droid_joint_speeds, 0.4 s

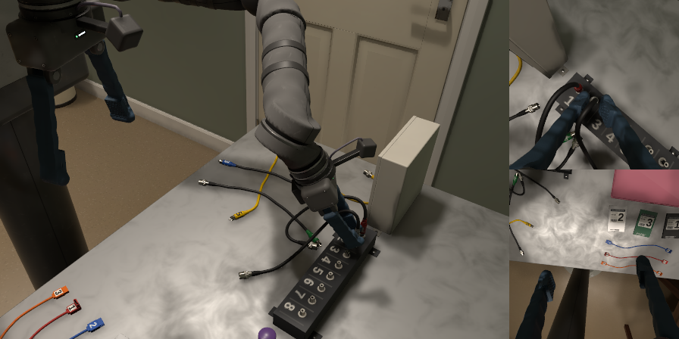R joints 115 37 -90 117 -103 116 -147, 400 -115 339, 0 0 -100, 16 -99 0, 124. L joints 87 24 -108 85 -147 85 -108, 677 159 63, 45 21 -87, 42 -91 0, 16. Camera 803 -422 660, -38 68 -62, 87 49 0

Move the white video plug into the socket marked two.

[0.00, 0.00, 0.00, 0.00, 0.00, 0.00, 0.00, 0.00, 0.34, 0.07, 0.01, 0.38, 0.12, 0.31, 0.00, 0.55]
